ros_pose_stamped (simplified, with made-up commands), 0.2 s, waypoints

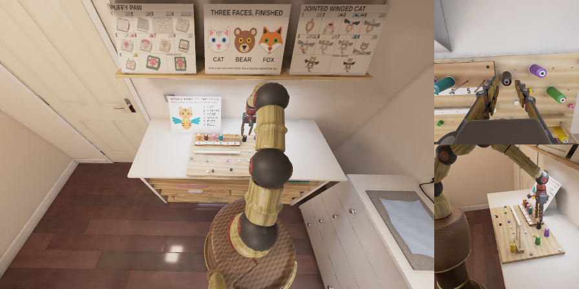R 571 -412 988, -1 0 -100, -52 -85 0, 41. Base. Camera 43 148 1811, 52 -30 -80, -50 -87 0
pose: {position: {x: 0.5709, y: -0.4118, z: 0.9876}, orientation: {x: -0.963, y: 0.269, z: 0.003, w: 0.001}}
gripper: {position: 0.0410}
base: {forward: 0.0000, left: 0.0000, turn_left: 0.000}

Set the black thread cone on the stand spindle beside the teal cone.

pose: {position: {x: 0.5701, y: -0.4115, z: 0.9711}, orientation: {x: -0.963, y: 0.270, z: 0.003, w: 0.000}}
gripper: {position: 0.0415}
base: {forward: 0.0001, left: -0.0001, turn_left: 0.000}
